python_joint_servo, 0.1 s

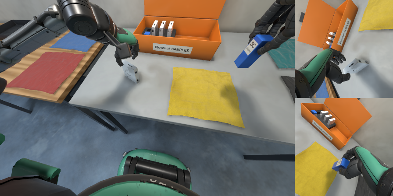R joints 124 69 -81 127 82 -86 53, 481 -202 202, -1 0 -100, 100 9 -1, 25, tips 15 29 124, 21 69 125, 4 70 125, -13 64 121, -28 66 109. L joints 85 62 -58 133 58 -85 27, 497 177 109, 15 28 -95, -86 51 1, 45, tips 14 -16 124, 21 -77 125, 4 -77 125, -12 -77 122, -28 -79 109. Torso joints 141. Base. Head 12 44. Camera 190 17 360, 49 15 -86, 20 -98 -6
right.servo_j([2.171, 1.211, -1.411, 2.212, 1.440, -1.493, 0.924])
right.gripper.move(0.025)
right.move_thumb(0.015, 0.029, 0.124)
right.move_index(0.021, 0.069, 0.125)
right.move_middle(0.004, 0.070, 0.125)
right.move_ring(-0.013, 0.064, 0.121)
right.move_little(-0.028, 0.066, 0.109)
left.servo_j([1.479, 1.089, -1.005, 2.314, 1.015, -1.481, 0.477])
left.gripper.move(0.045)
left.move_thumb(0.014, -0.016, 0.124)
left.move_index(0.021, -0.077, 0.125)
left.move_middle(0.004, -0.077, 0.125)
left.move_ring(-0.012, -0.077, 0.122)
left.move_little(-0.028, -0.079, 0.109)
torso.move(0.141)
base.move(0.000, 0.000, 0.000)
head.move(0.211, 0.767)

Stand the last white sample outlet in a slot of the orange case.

right.gripper.move(0.011)
right.move_thumb(0.016, 0.042, 0.120)
right.move_index(0.020, 0.060, 0.123)
right.move_middle(0.004, 0.064, 0.124)
left.servo_j([1.443, 1.109, -1.021, 2.332, 0.978, -1.449, 0.487])
left.gripper.move(0.046)
left.move_thumb(0.015, -0.016, 0.124)
left.move_middle(0.004, -0.076, 0.125)
